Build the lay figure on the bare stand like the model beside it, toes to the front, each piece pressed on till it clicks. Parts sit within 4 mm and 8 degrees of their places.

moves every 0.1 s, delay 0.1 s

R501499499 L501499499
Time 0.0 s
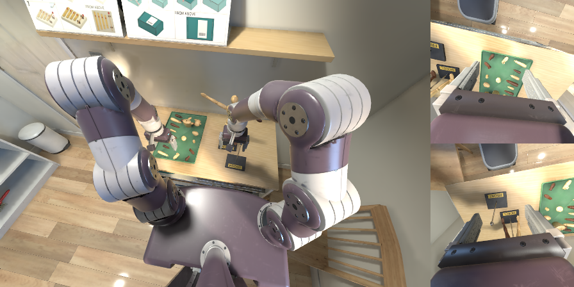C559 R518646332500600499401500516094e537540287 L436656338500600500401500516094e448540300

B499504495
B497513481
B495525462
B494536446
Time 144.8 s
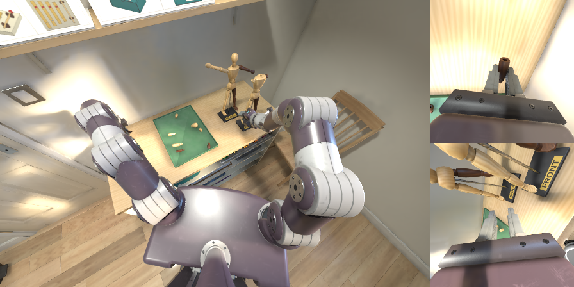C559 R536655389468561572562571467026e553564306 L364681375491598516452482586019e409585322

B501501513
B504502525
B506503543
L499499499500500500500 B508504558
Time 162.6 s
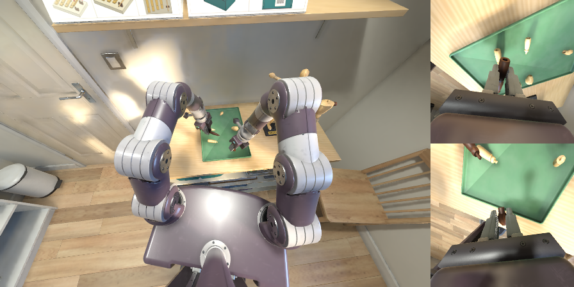C559 R521674347471595508579519558019e542556312 L489674374521598506549484586019e466567323

R482491514506492507500 L516495495507521500500
R484495515 L512495496505516500500
R488498511 L507497496503510500500
R494499505 L503498498
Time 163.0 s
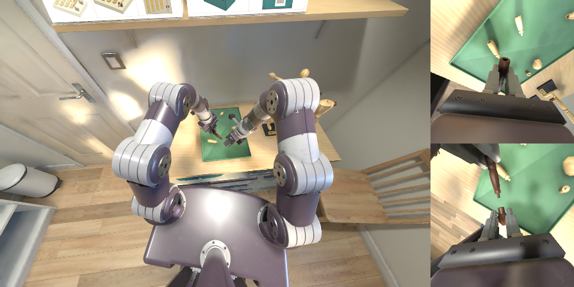C559 R515671352463592511571521567019e541557312 L495673372523597508570478568019e469566320

L501499499
hold
hold
hold
R498500500501500501500
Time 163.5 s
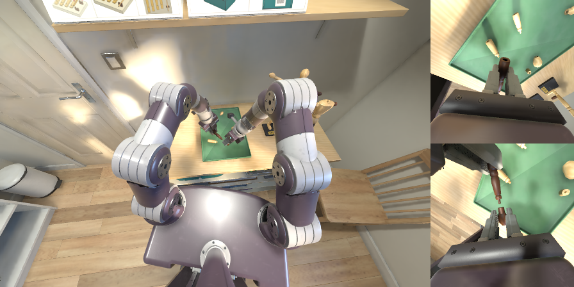C559 R513671354462592511571521567019e541558312 L496672372523597508572477565019e470566320

R496500501
R497500501501500501500
hold
R500499499
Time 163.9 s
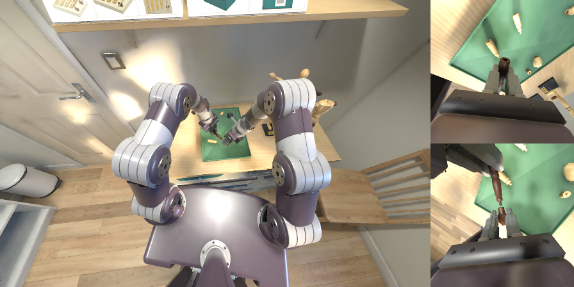C559 R512671354462592512571521567019e540558313 L496672372523597508572477566019e470566320

hold
hold
R499499499
R498499500
R498500501
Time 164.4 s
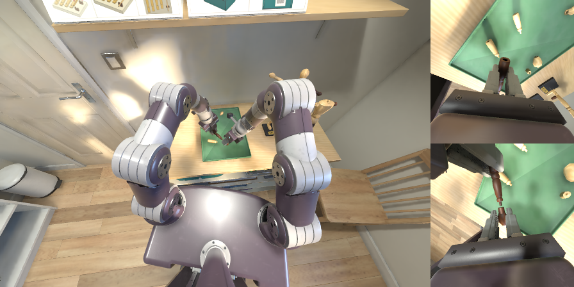C559 R512671354461591512571522567019e540558313 L496672372523597508572477566019e470566320

R497500502
R497499503
R497498503
hold
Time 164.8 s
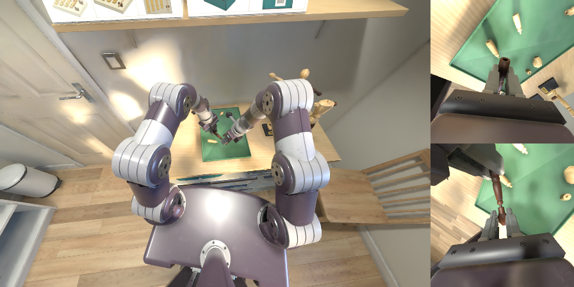C559 R511671355461592512571522567019e540559313 L495672372523597509572477565019e470566320

hold
hold
R498500501501501501500 L502499497500500499500
R495500503502501502500 L504499495499501498500
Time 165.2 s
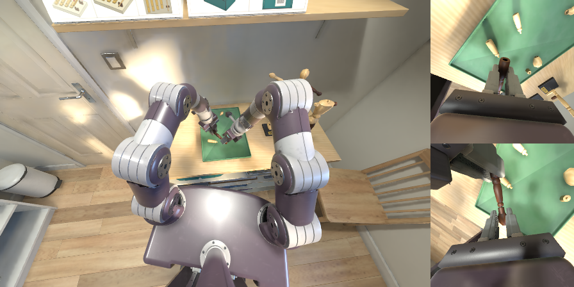C559 R511671356461591512571522567019e539559313 L496672372523597508572477566019e470566320

R494499504 L505500494
R493498506503500502500 L505501493497500498500
R494498506 L505501493497500498500
hold
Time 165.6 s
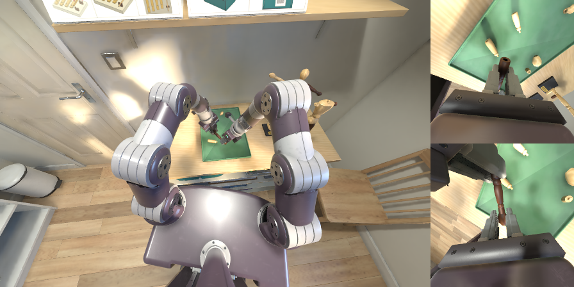C559 R510672356461591513571522567020e539560314 L496672372524597509572476565019e470565319

R498496504501500501500 L503501494498500499500
R500496501500500500500 L501501496499499500500
R500497501 L500501497
hold
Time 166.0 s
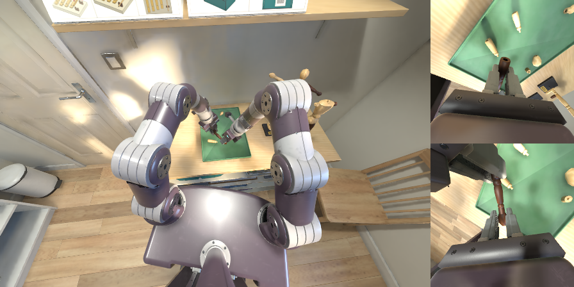C559 R510671356461591512571522567019e539559314 L496672372524597509572476566019e470565319

hold
R501498499 L499499499
R502499497 L499499500500500501500
L499499500
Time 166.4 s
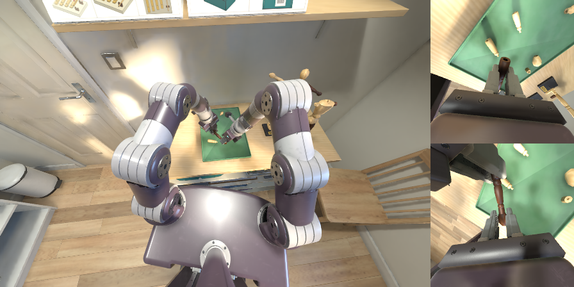C559 R510671356460591512571522567019e539559313 L496672372524597508572477566019e470566320

hold
R502499497499500499500
hold
hold
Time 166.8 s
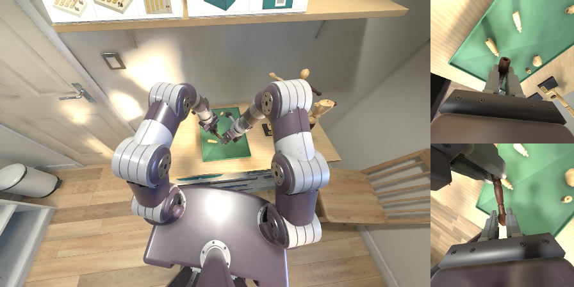C559 R510671356460591512571522567019e539559313 L496672372524597508572477566019e470566320

hold
R502500497500500499512
hold
hold
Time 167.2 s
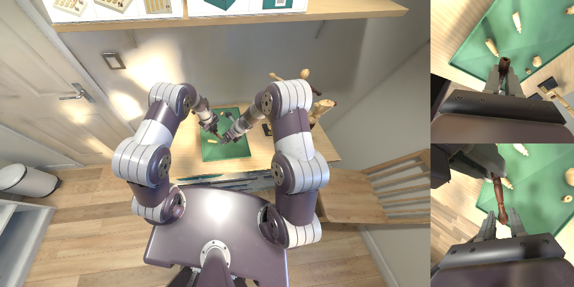C559 R510671356461591512571522567030e539559313 L496672372524597508572477566019e470566320

hold
R502494498 L499497500503500500500
R507483497 L497493501507501502500
R508470496500499502500 L496488501512502503500
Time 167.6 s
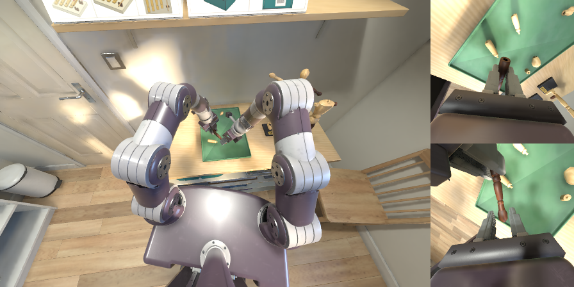C559 R511670355461591512571522567031e539558313 L495671373523597511572475565019e470565319

R506459497501496504500 L495484502516503504500
R502449498502493507500 L494480502520503505500
R497442499503490509500 L493476503523503505500
R495439499504488510500 L492474502524504504500
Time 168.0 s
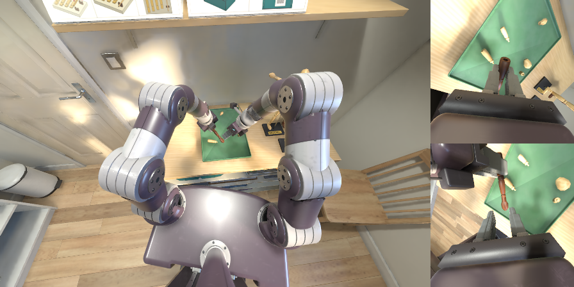C559 R513655355456589512566524571031e544549305 L493666374519594530576467556019e469559311

R496438498504487509500 L491475500523504504500
R498444497504489507500e505491487 L491478499519502504500e497487483
R498451497504491506500e504493489 L492479499517501503500e499486490
R499463497504493504500 L494483500513501502500e499490492
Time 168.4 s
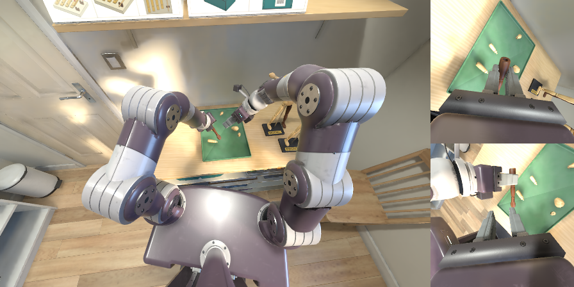C559 R512628355443581508549527583031e547541295 L490654375516579560581455538019e467554300

R499472498504495503500e501495492 L496486499510501501500e499493495
R499482498502497502500 L497491498507500501500
R500491498 L498495498
hold
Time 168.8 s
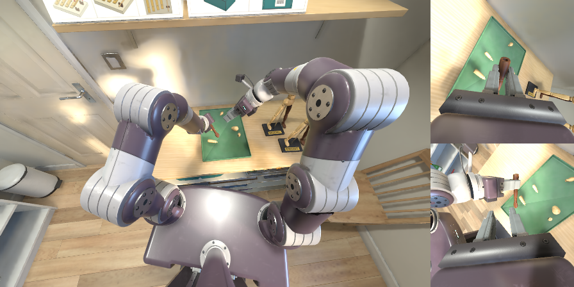C559 R511619354439579508543525587031e548538290 L489650375516571569582452531019e467550298

hold
hold
hold
hold
B500495500
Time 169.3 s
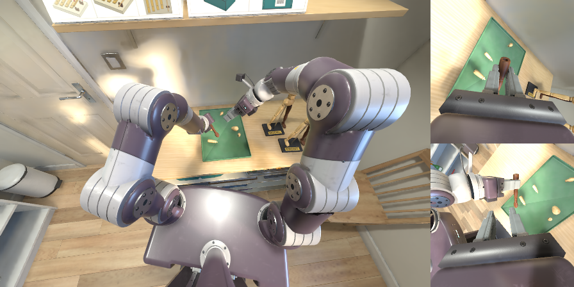C559 R511618354439579507543525587031e548538290 L488649374515570569582452531019e467550297

B501486500
B502476500
B502466500
B503457500
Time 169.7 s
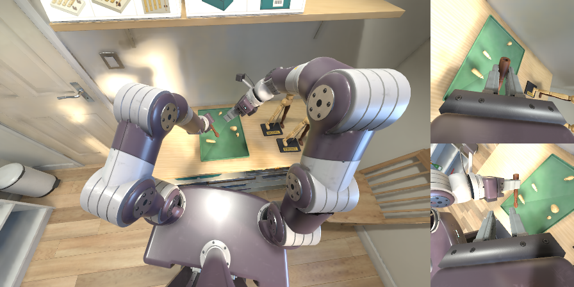C559 R512618354439579507543525587031e552538290 L489649374516570569582451531019e470550297

B503449500
B504442500
B504437500
L501499499 B505432500
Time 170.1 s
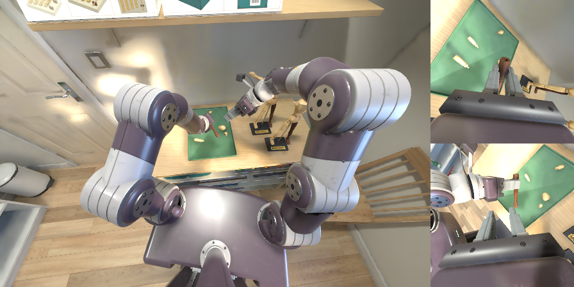C559 R512618354439579507543525587031e552538289 L489649374515571569582452531019e470550297

B504430500
B504429500
B505428500
B505431500
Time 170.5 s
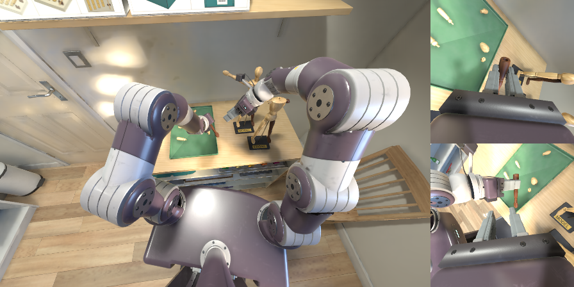C559 R511618354439579507543525587031e549538290 L489650374515571569582452531019e467550297

B504434500
B504437500
B504444500
B503451500
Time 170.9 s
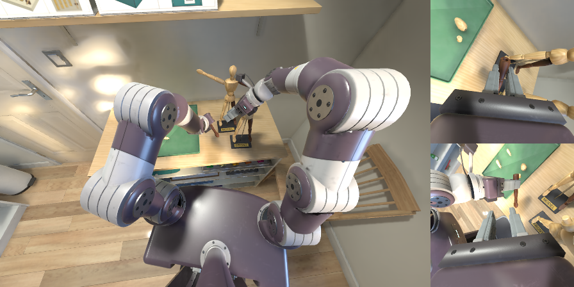C559 R511618354439579507543525587031e548538290 L488649375515571569582452531019e466550297

B502460500
L497499499500500499500 B502470500
B502479500
B501489500
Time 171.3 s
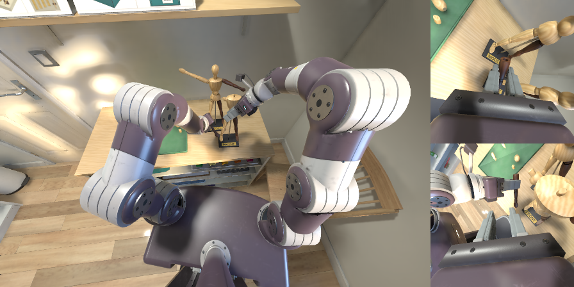C559 R511618354439579507543525587031e547538290 L488649375515571569582452531019e465550297

hold
hold
hold
hold
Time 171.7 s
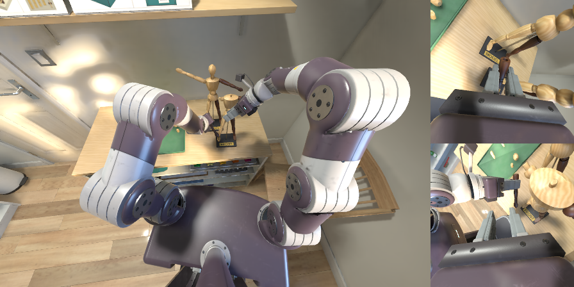C559 R511618354439579507543525587031e548538290 L488649374515571569581451531019e466550297

hold
hold
hold
hold
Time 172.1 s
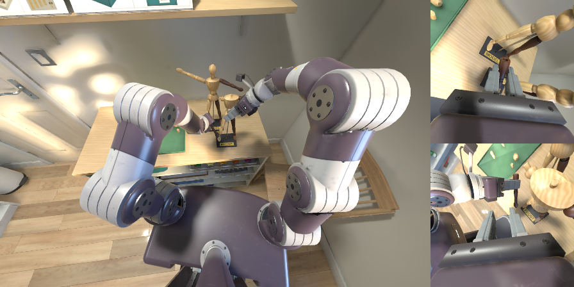C559 R511618354439579507543525587031e548538290 L488649375516570569582451531019e466550297

R502492500501495500528e499500500 L512501494503502499500e506500503
R504484503503490499500 L526503488506505498500e512503503
R508478506504485499500e501501502 L540504481510508497500e519506503
R510476508504483498500 L548502478512510495500e523510502
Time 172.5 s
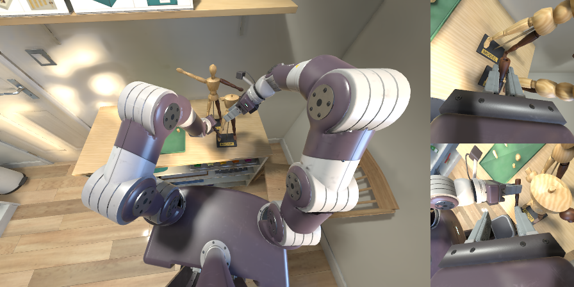C559 R512616354439579505539524589052e549538290 L492650373517569571582450529019e469551298

R511475512505484497500 L551499479514511493500e523513500
R511478516506485497500 L551493484516511491500e524516500
R512483518506487497500 L550486490519510490500
R513486521506488497500 L551479497521508488500
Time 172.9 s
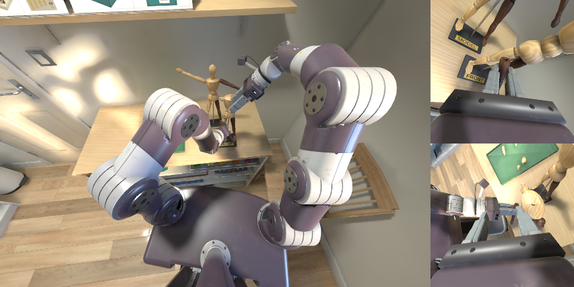C559 R516606360442581497516516597059e550541295 L513650365534550579579439505019e479556298

R513490522506490496500 L548471506524504485500
R512493522506492496500 L542464513526499482500
R511495519505493497500 L533459517527495479500
R509496516505494497500 L524459517525492478500
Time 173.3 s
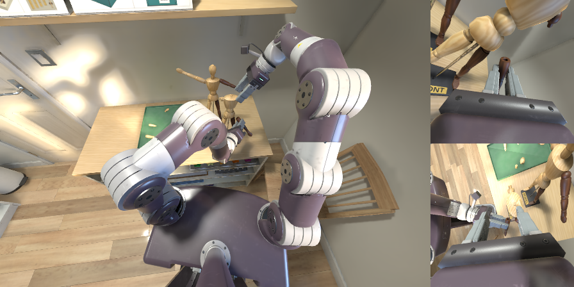C559 R522601369447585495502507600059e551546303 L533639367545515588566428479019e489565299

R505500512504496498500 L514465514521491481500
R500503508503497498500 L508471511516492484500
R496507503502499499500 L500478511510495490500
R494509500 L495483511505498495500
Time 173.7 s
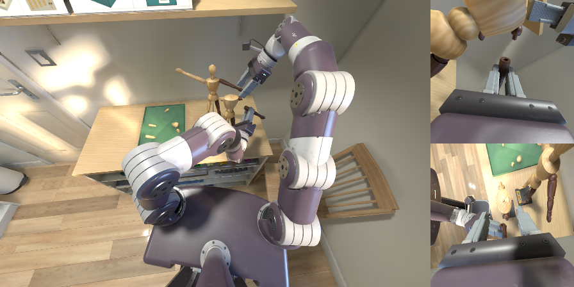C559 R525601374450586496495502600059e551551308 L540626372535480591550422464019e498576301

L495490507
R497501498
hold
hold
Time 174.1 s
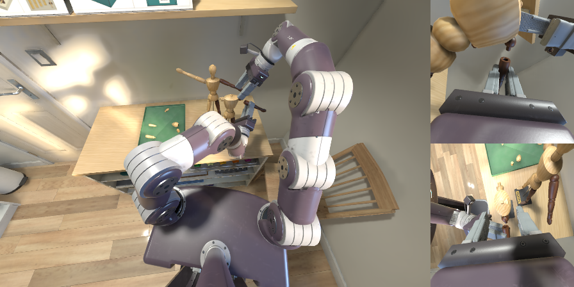C559 R523604375450587497495501600059e551550308 L539621376531472591546421460019e497576302

hold
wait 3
R499500499 L499499499
R498500499 L498499499
hold
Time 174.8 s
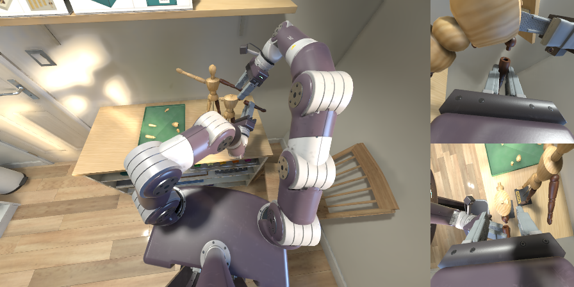C559 R523604375450587497495501600059e550550308 L539621376531472591546421460019e497576302

R499499499
hold
hold
R496504499500499500500 L497496501501499499500
R492509500 L495493503
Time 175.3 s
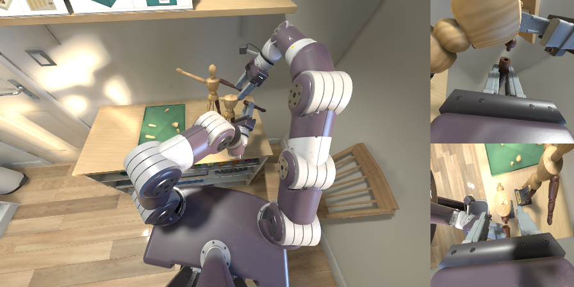C559 R523604375450587497495501600059e550551308 L539621377531472591546421460019e497575302

R489512500 L496495502501499499500
R489512500501500501500
R489514499 L499499499
R489516499
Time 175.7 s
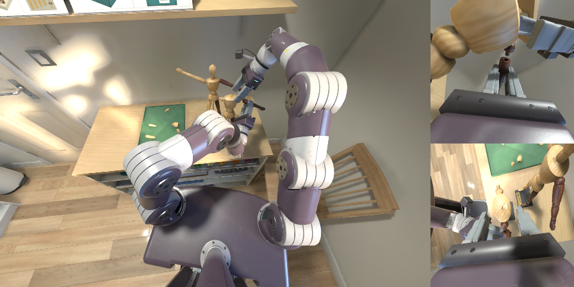C559 R520608376450587496494501600059e549551309 L538619378529471591545421460019e497575303

R491514498
R494509499
R497503499
hold
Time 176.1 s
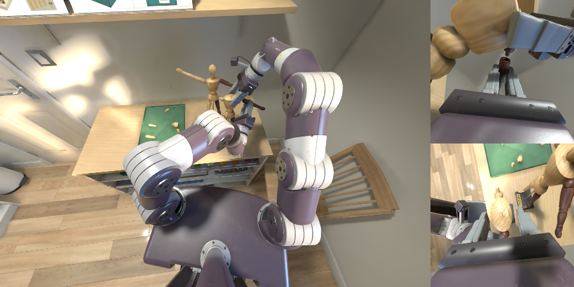C559 R516615376449586497494500600059e548552310 L538619378529470591545421460019e496575303

hold
R499499498500500500460
R499499499500500500460
R499499499500500500460
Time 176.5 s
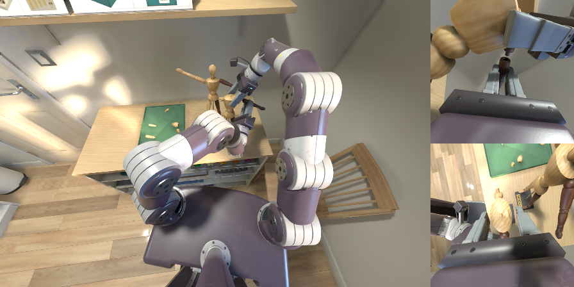C559 R516615376449586497494500600058e547552310 L538619378529470591545421460019e496575303

R499499499500500500490
R499499499500500500490
R499499499500500500490 L498497499
L497496498
L496496498
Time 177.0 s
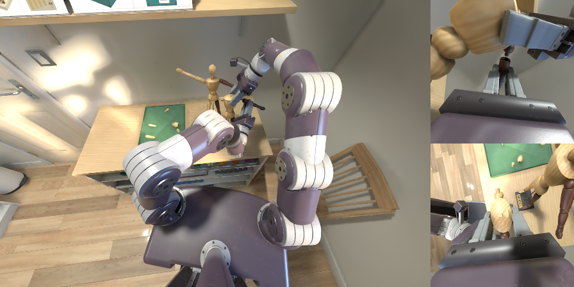C559 R516615375449586497494500600042e547552310 L537619378529470591545421460019e496575303

L496497499
L495497499
L495497499
L495497499
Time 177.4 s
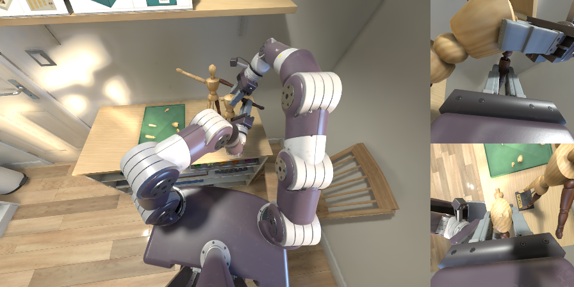C559 R516615375449586497494500600042e547552310 L536618377530471591545421460019e495574303

L494496499
hold
hold
hold
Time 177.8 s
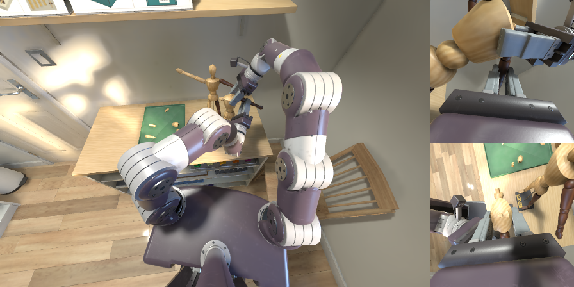C559 R516615375449586497494500600042e547552310 L535617378529470591545421460019e494573303

R502501499500500499500 L497497498501499499500
R504502499 L494494497502499499500
R506503499500500498500 L493493496502498499500
R508504499 L492492496
L492491496
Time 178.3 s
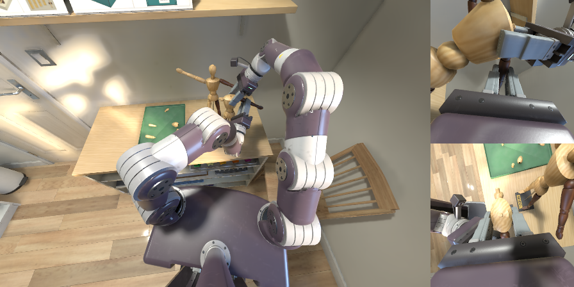C559 R516615375448586497494500600042e548552309 L534617377530471591545420460019e494572302

L493492497
R505503500 L495494498
R503501500500499497500 L498497499502498499500
R502501500
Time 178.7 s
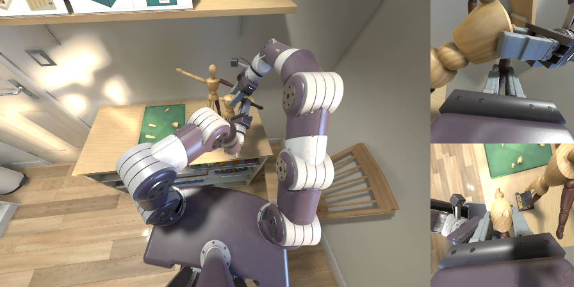C559 R516615375448585497494500600042e548552309 L534617377530471591545420460019e494572302

L498497499
R501501499500500499500
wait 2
R499501499 L500499499501500499500
R497501498 L501500499
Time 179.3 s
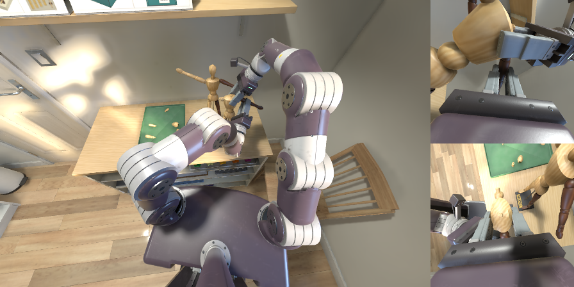C559 R516615375449586497494500600042e547552309 L534617377529471591546421460019e494572302

L502501499
R496501498 L502501499500501500500
hold
hold
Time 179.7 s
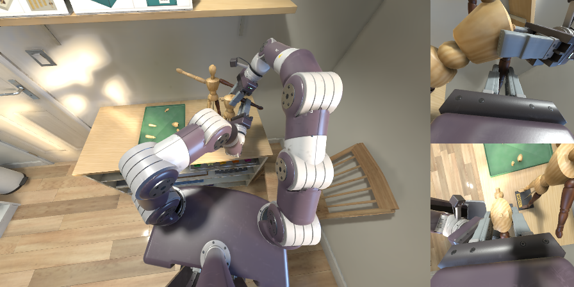C559 R516615375450587497494500600042e547552310 L534617377528469591546421459019e494573303

R496501498499499501510 L502501499499501500510
R496501498499500501509 L502501499499501500509
R497500499500500500500 L500499500500501500500
hold
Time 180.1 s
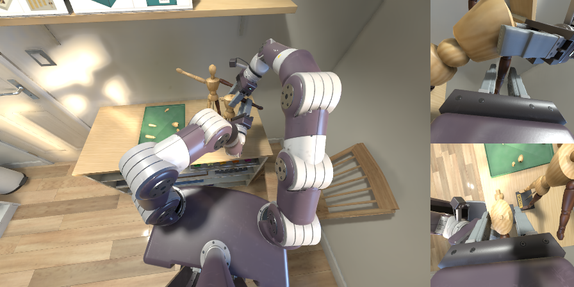C559 R515615375450586497494501600051e547552309 L535618377529470591545421460028e495573302

R503493498 L498500494
R509484499 L496503487
R512476499500501501500 L493505481
R509473498499502503500 L491507478500500501500
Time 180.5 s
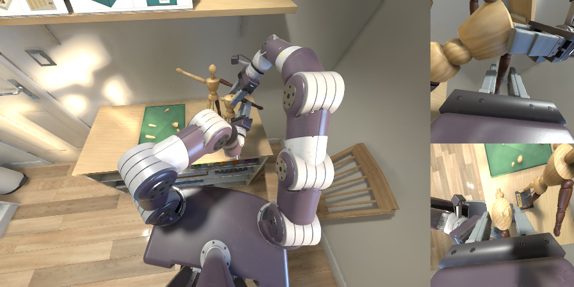C559 R517611375450586497494500600051e548551309 L534618374529470591545421459028e495573302

R500476495497506507500 L486510479500499503500
R487482492494510513500 L478513483501498507500
R478487489490516517500 L470515489501496510500
R474490486486521519500 L463515495500494511500
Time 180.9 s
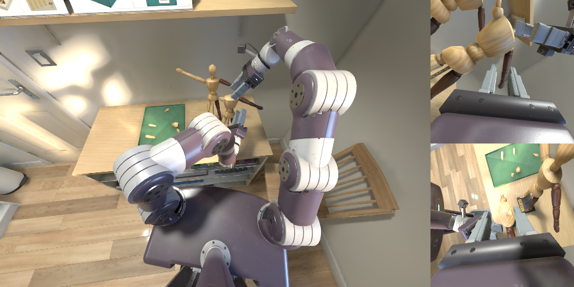C559 R517603374441581498502504600051e550549307 L528622367530472591550423460028e494573299

R477493484483524519500 L459511501499493508500
R482497483479527518500 L457506507498492505500
R488502482477529515500 L459499513497492500500
R494508481476530512500 L461494519497492495500
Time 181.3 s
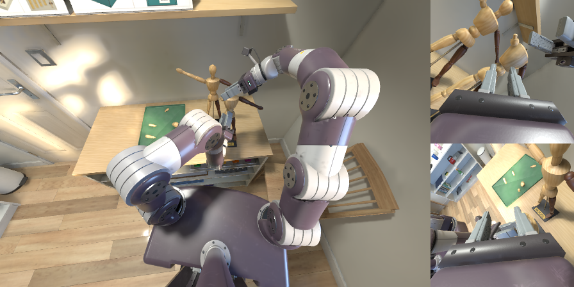C559 R507601367421561506534536587051e551544300 L511627368524477594562429467028e489573302

R498512479475531511500 L463490523498493492500
R500516478475533510500 L465488524498494492500
R502516479477531509500 L469487522499495493500
R503514480480528508500 L475488519499496494500
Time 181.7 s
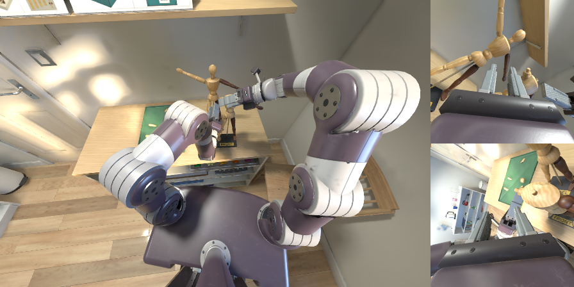C559 R506607359418553524557568545051e551538289 L496624378513479597558422475028e480570306

R503512483484522506500 L481489516499497494500
R502509486488517504500 L485491511499498495500
R501505491492510502500 L490494506
R501501495 L496497502
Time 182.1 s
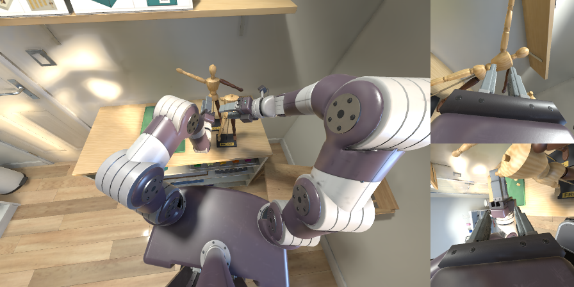C559 R508611353423552537559580511051e551535281 L488620384508479597553418478028e475567308

hold
R500499499500500500500
L500499499
hold
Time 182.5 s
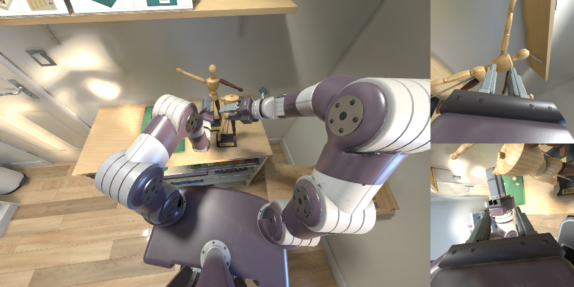C559 R508611353424553537559580509051e550535280 L488620384508479597553418478028e474566308

B500502500
B501507502
B502515504
B502525507
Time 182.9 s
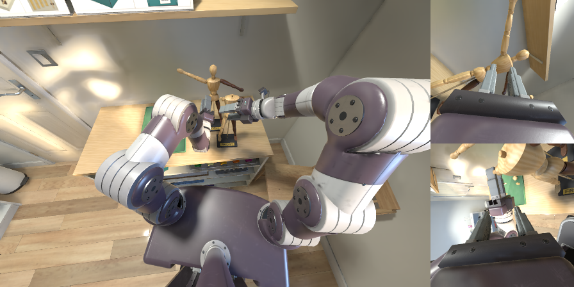C559 R508611353423552537559580509051e550535280 L488620385508479597553418478028e474566308

B503533509
B504540511
B504547513
B504554515
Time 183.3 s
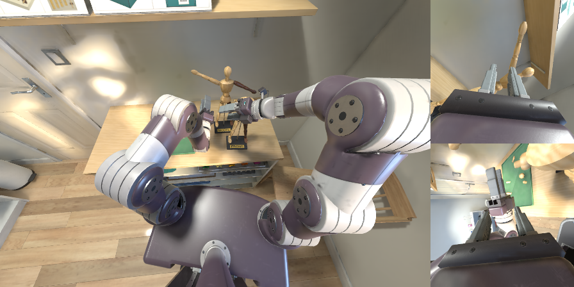C559 R507611353423553537559580509051e552535279 L487620385508479597553418478028e476566308

B505558517
B506564518
B506568519
B506571519
